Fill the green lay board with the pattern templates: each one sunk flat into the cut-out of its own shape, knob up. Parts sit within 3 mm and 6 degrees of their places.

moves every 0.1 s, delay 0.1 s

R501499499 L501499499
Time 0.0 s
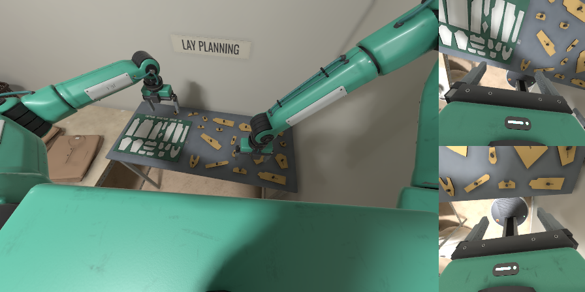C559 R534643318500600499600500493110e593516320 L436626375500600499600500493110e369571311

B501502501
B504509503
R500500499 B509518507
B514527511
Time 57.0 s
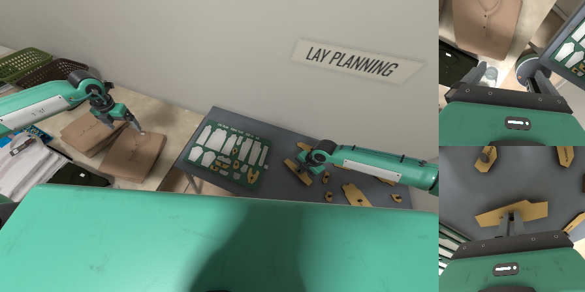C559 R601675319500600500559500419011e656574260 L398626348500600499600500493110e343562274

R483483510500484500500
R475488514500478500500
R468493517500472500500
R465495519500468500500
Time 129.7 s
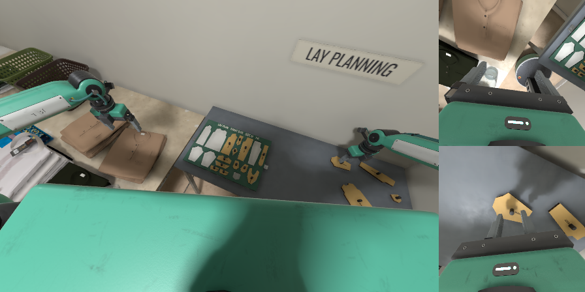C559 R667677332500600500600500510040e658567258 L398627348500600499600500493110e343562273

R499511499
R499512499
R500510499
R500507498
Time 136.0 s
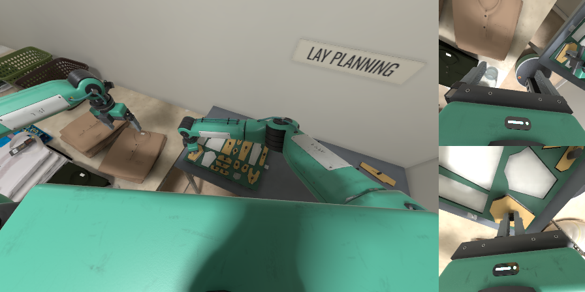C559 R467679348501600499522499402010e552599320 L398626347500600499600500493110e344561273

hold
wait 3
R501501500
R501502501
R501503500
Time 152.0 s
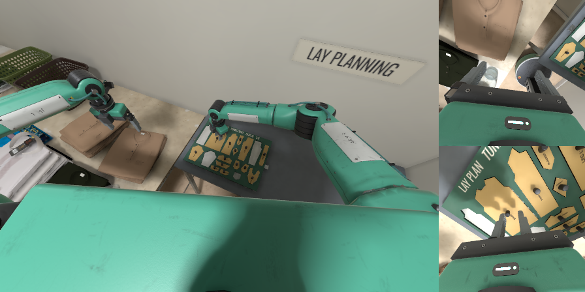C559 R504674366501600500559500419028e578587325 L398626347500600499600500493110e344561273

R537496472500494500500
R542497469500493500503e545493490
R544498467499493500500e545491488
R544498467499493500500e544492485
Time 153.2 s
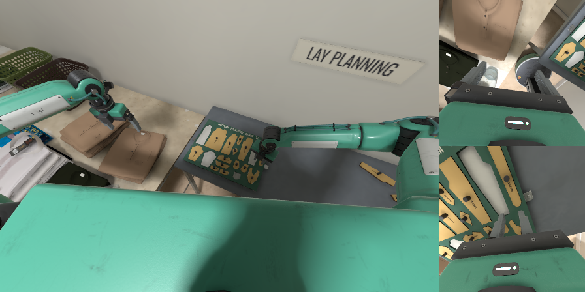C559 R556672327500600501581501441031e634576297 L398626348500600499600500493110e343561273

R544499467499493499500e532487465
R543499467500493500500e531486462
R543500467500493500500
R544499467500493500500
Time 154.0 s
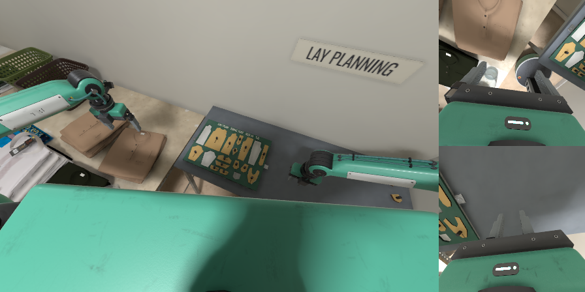C559 R594671299500600500592500460034e658565258 L398626348500600499600500493110e343562273

R543501467500493500500
R543500466500493500503
R543500467500493500500
R543500467500493499500
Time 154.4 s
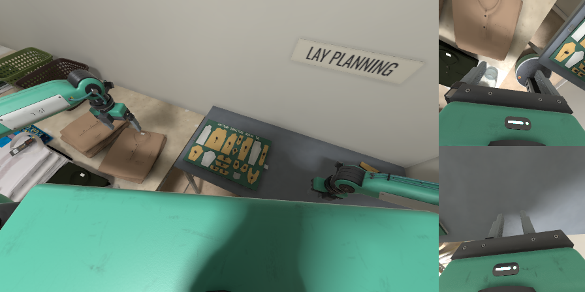C559 R614672283500600500596500471037e662558233 L398626348500600499600500493110e343562274

R543501467500493499500
R543501468500493500500
R543501467500493500500
R543501467500492500500
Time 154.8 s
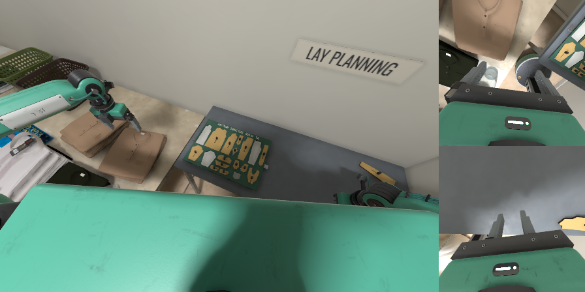C559 R631672271500600500598500480037e660551213 L398626348500600499600500493110e343562274

R543501467500492499500
R543501468500493499500e492486472
R543501467500493500500
R542501467500493500503
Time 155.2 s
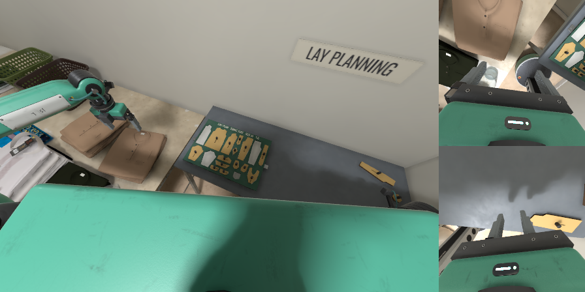C559 R649673257500600501600500491037e657544201 L398626348500600499600500493110e343562274

R543501467500493499500
R542502468500493499500e495493489
R537503471500493500500e496497491
R532504476500494500500e498499495
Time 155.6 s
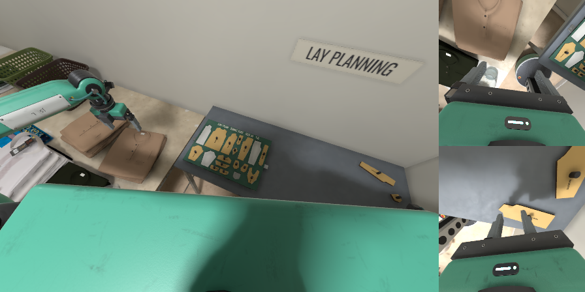C559 R669674242500600501600500502040e655541196 L398626348500600499600500493110e343562274

R523504482499496499500
R514504488500497499500
R506503494
hold
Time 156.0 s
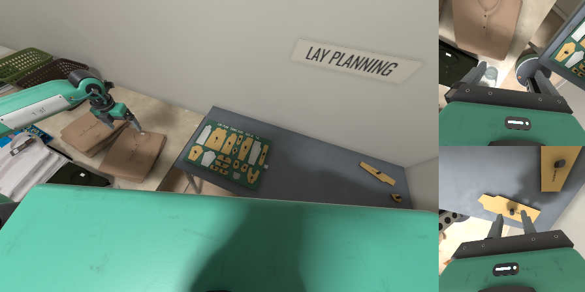C559 R674676238500600501600500506040e654541196 L398626348500600499600500493110e343562274

R500499499
hold
R499500499
R499505499
R499510499
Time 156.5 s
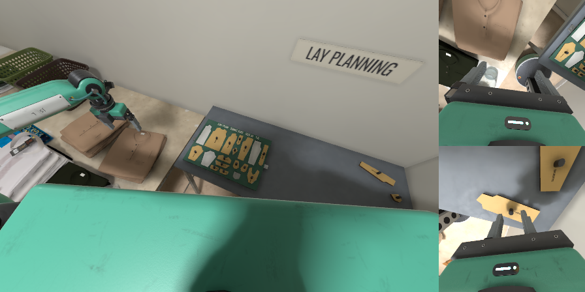C559 R674677238500600500600500506040e655542197 L398626348500600499600500493110e343562274

R499512499
R499511500
R499508499
R499505499
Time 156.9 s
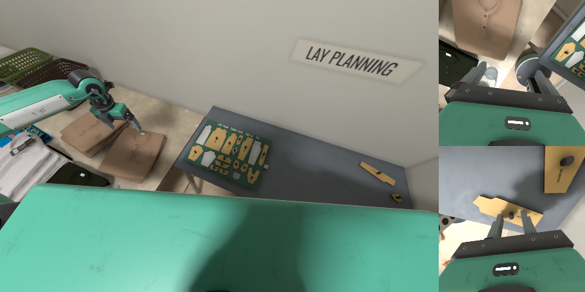C559 R674682238500600500600500506040e657544201 L398626348500600499600500493110e343562274

R499502499
hold
hold
R500499499500500500460
hold
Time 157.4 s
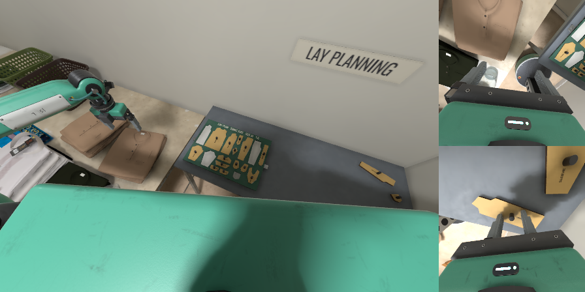C559 R674683238500600500600500506036e657544202 L398626348500600499600500493110e343562274

hold
hold
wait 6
R498500500
hold
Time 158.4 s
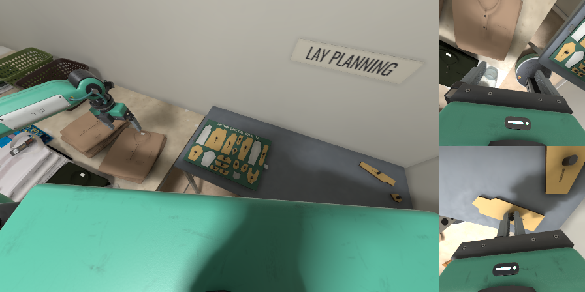C559 R674683238500600500600500506010e657544202 L398626348500600499600500493110e343562274

hold
hold
R500490499
R499480499
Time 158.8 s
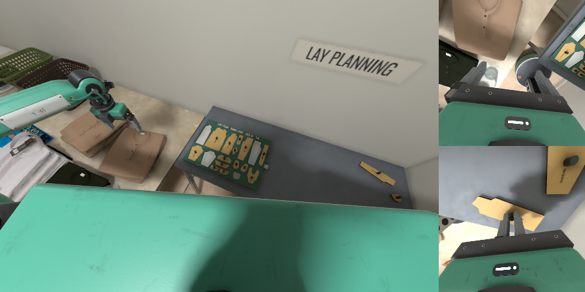C559 R674681238500600500600500506010e656543201 L398626348500600499600500493110e343562274

R493477502500501500500
R486479508500503500500e494493487
R478484515500505500500e496496491
R470489521500506500500
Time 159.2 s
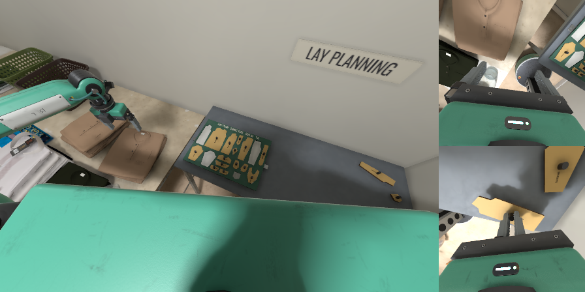C559 R667672243501600500600499500010e654540195 L398626348500600499600500493110e343562274

R462494527500508501500
R457497530500509501500
R455498532500510500500e507512515
R454498532500510500500e507517515
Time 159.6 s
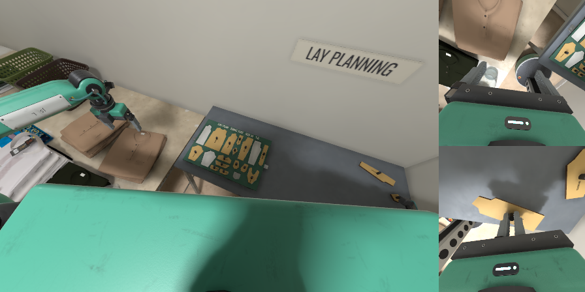C559 R651671255500600500599500489010e656542199 L398626348500600499600500493110e343562274

R454497532501510501500e508516521
R454497531501510501500e509515528
R454498532500510500500e510518535
R454499532500510500500
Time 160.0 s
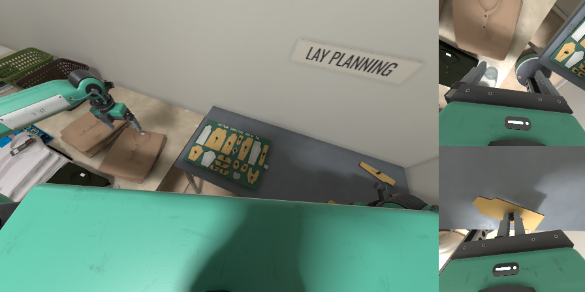C559 R631671269500600500597500474010e660550211 L398626348500600499600500493110e343562274

R454498532501510500500
R454498531500509501500
R454498532500509501500
R454498532500510500500
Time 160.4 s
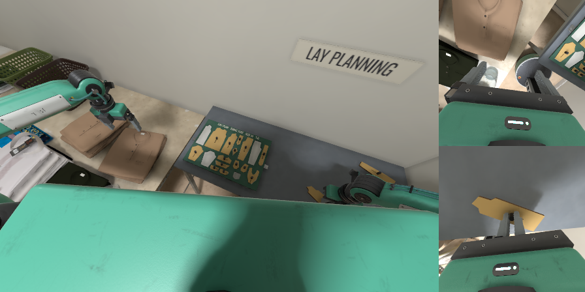C559 R611670283500600500592500461010e662558231 L398626348500600499600500493110e343562274

R454498531500510500500
R454498531501510500500e491517559
R455499531501510500500
R455498532500510501500
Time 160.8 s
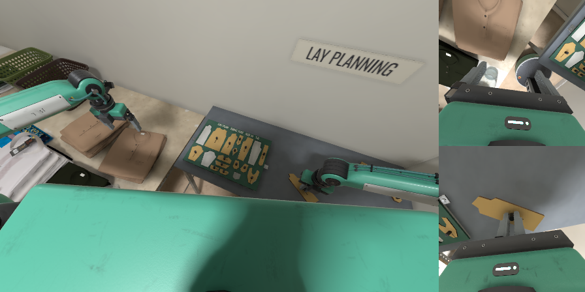C559 R592670297501600500585499447010e659566256 L398626348500600499600500493110e343562274

R454499532500510501500
R454499532501509500500e475516555
R454499531500509500500
R455498531500510500500
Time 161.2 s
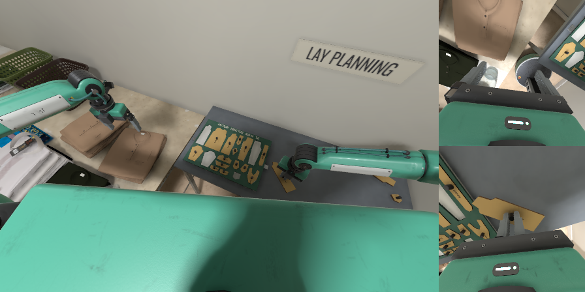C559 R570670313501600500575499434010e648573280 L398626348500600499600500493110e343562273

R455499531501510501500
R455499531501510501500e464513542
R455500531500510500500e461511542
R455499531500509500500e459512538
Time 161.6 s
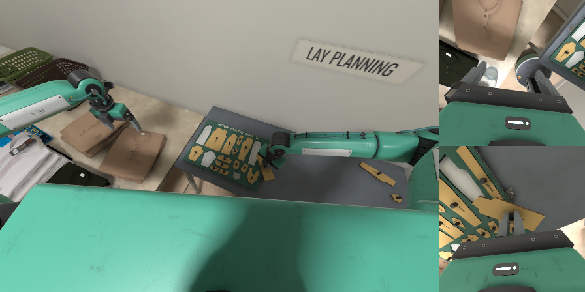C559 R552670326501600500566499425010e633579298 L398626348500600499600500493110e343562273

R455499531501509501500e459512533
R455500531501510501500
R456500531500510500500
R457500531500509500500
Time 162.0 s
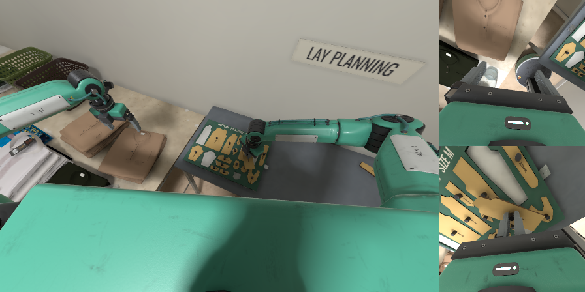C559 R530670341501600499553499415010e615584311 L398626348500600499600500493110e343561273

R456499531501509501500e454507523
R456500531501510500500e452506521
R456500531501510500500e451506518
R456500531501509501500e449507515
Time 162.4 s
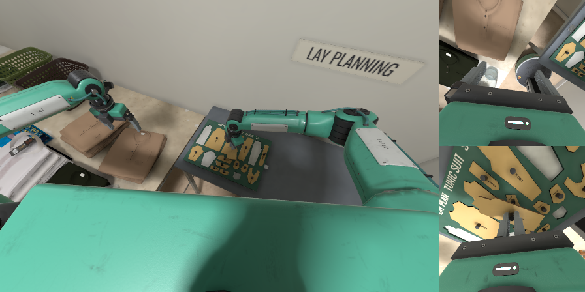C559 R511671355501600499540499408010e594588320 L398626347500600499600500493110e344561273

R456499531501509501500e448507512
R456500531501509500500e444505510
R456501531501510500500e440504507
R457501531501510500500e438503503
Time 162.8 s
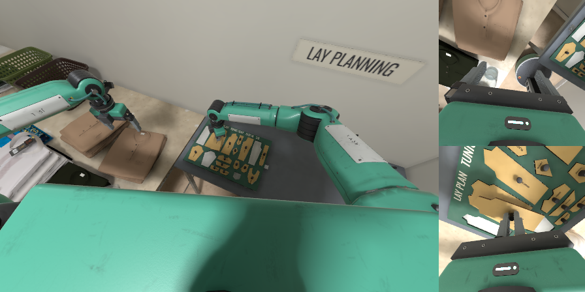C559 R494672368501600499528499404010e571590325 L398626347500600499600500493110e344561273

R462504527501508500500e440504499
R468507523501507501500e443505496
R479510516501505501500
R488512510501503500500
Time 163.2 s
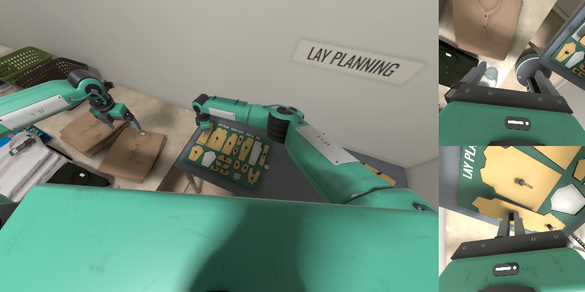C559 R479675378501600499517499401010e549591323 L398626347500600499600500493110e344561273

R496512504
R500509500
hold
R501500499
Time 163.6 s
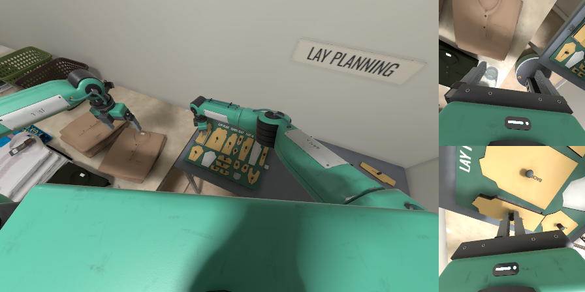C559 R478679380501600499516499401010e543593321 L398626347500600499600500493110e344561273

hold
hold
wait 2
R502498498
R503498498
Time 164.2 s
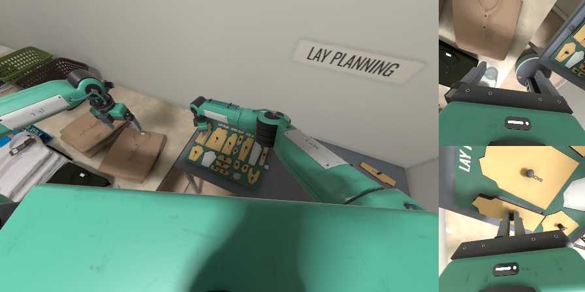C559 R478679380501600500516499401010e543593321 L398626347500600499600500493110e344561273

hold
hold
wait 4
R501500499
R501502499
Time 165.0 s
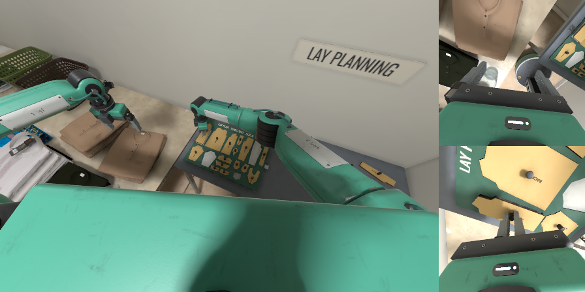C559 R478679380501600499516499401010e543593321 L398626347500600499600500493110e344561273

R501503499
R501504499
R501504498
R501503498
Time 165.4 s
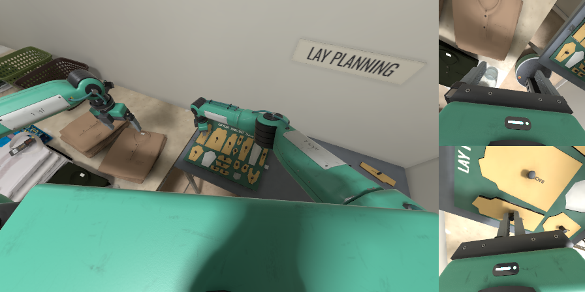C559 R478681380501600499516499401010e542594320 L398626347500600499600500493110e344561273

hold
hold
R502499499
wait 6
R502500498500500500518
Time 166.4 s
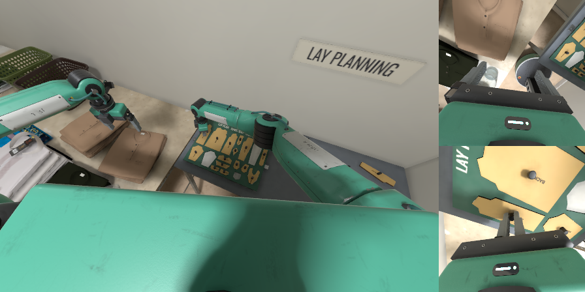C559 R478682380501600500516499401010e542595320 L398626347500600499600500493110e344561273

hold
hold
R501498499
hold
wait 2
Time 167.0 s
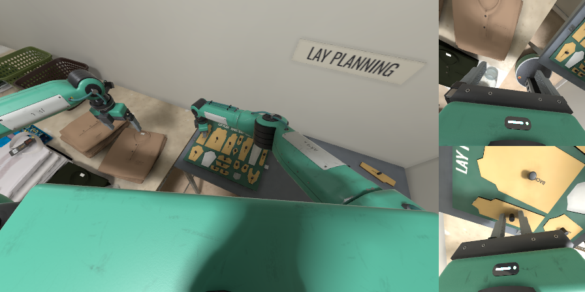C559 R478682380501600499516499401028e542595320 L398626347500600499600500493110e344561273

hold
R501490498
R502482498
R508481497
R515484494
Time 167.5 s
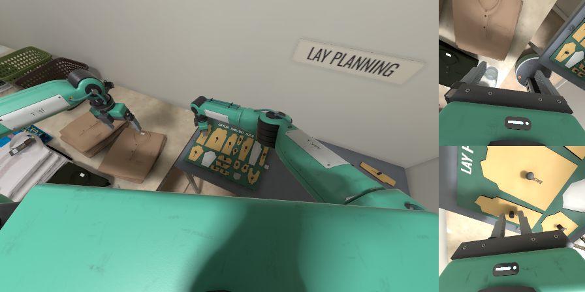C559 R480676379501600500516499401028e547593322 L398626347500600499600500493110e344561273

R526488492e534494507
R536493490e542495506
R546496488e550498502
R552497485e555499498
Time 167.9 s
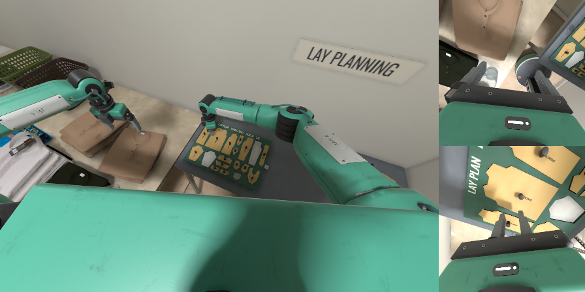C559 R497674375501600500516500401028e566591324 L398626347500600499600500493110e344562273

R554498484e554498495
R553498485500500500503e551498492
R553498485e550496490
R553498485e548495487
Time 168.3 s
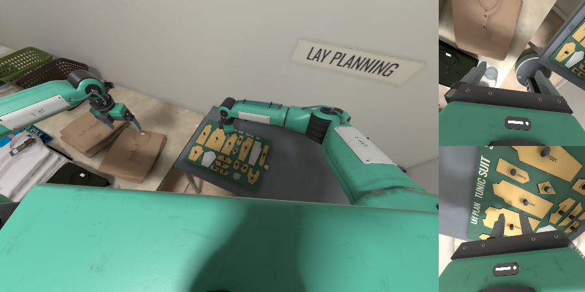C559 R520673369501600500516500401031e590589321 L398626347500600499600500493110e344561273

R554498485e546495484
R554498484e545494482
R554499484e543494480
R554499485e541493478
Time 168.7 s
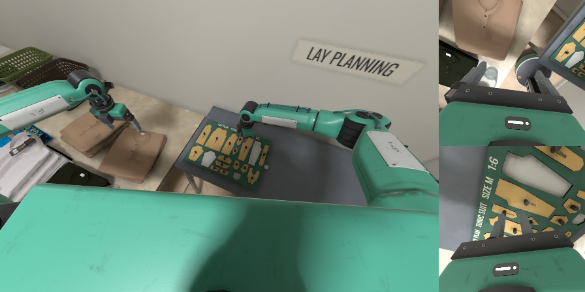C559 R543672362501600500516500401031e611586313 L398626347500600499600500493110e343562273

R553499485e539492477
R554499485e537492475
R554498485e536491473
R554498485500500500503e533491472
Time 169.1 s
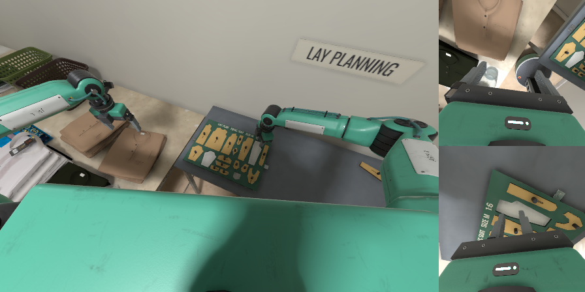C559 R563672357501600500516500401031e628582301 L398626347500600499600500493110e343561273

R554499485e531491471
R553499485e529491470
R554500485e527492469
R554499485e524490470
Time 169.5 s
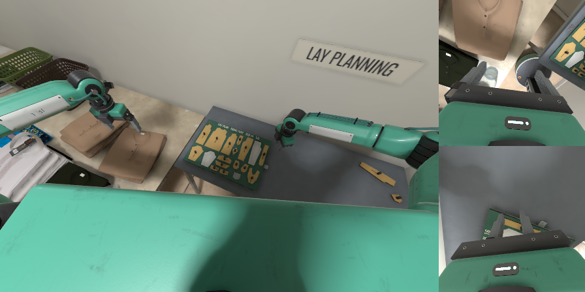C559 R589672350501600500516500401034e642578288 L398626348500600499600500493110e343561273

R553499485e522489470
R553500485e519490472
R553500485e517491472
R553499485e515491473
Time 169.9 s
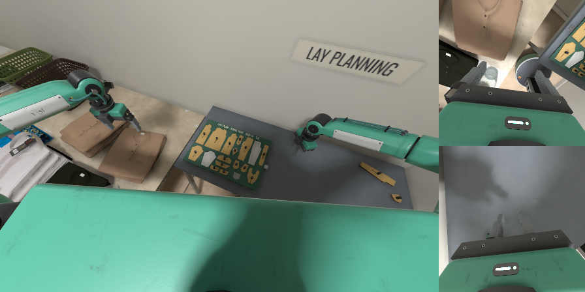C559 R612672343501600500516500401034e651573274 L398626348500600499600500493110e343562273

R553500484e513492474
R554500484e511492476
R553500485
R553501485500500500503
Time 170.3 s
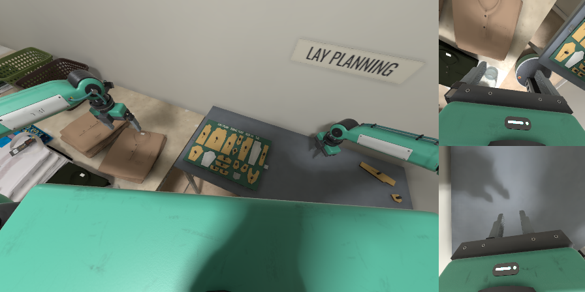C559 R632672338501600500516500401034e656569262 L398626348500600499600500493110e343562273

R552501485
R552500485
R554500485
R553500484
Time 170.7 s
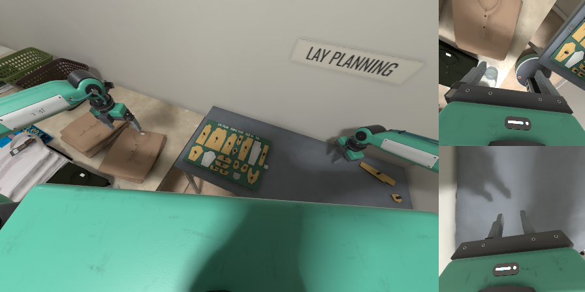C559 R658673331500600500516500401037e659567254 L398626348500600499600500493110e343562273

R552500485
R552501485e501497496
R553501485
R553500485
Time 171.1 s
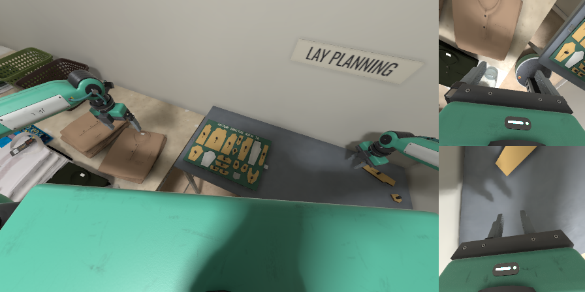C559 R678673325500600500516500401037e659566251 L398626348500600499600500493110e343562273

R552501484
R551502485501501500503
R545503487
R538504488
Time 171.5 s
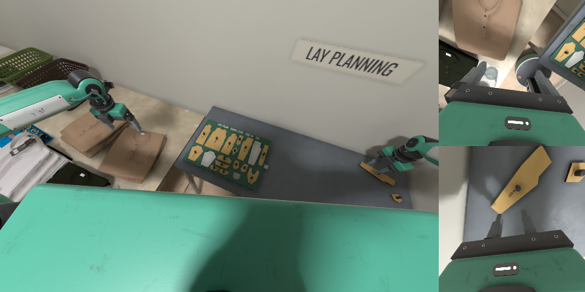C559 R700675319499600500515500401040e658570253 L398626348500600499600500493110e343562273

R528505491
R517505494
R507503497
hold
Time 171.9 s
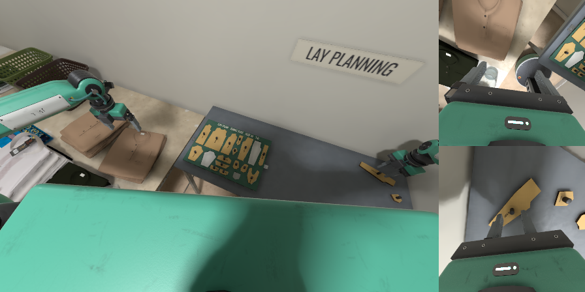C559 R709677317499600500515500401040e657574256 L398626348500600499600500493110e343562273

hold
hold
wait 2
R498498500
R497498500
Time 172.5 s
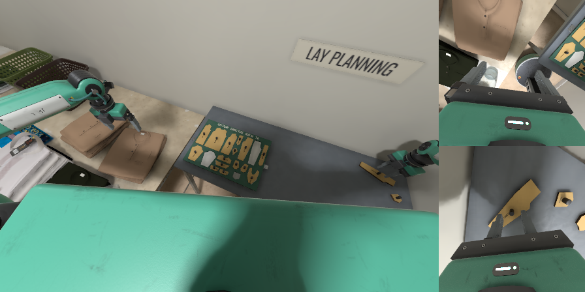C559 R708677317500600500515500401040e657574256 L398626348500600499600500493110e343562273

hold
hold
R499504499
R499510499
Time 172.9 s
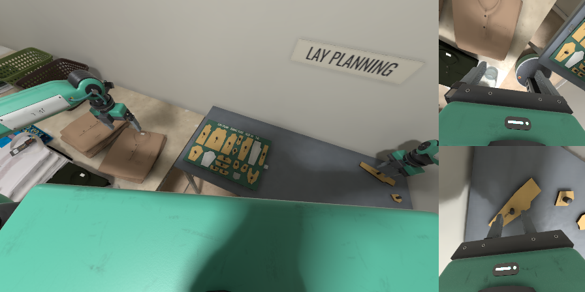C559 R708678317500600500515500401040e657575256 L398626348500600499600500493110e343562273

R499511499
R499510499e496506510
R499507499
R500504499
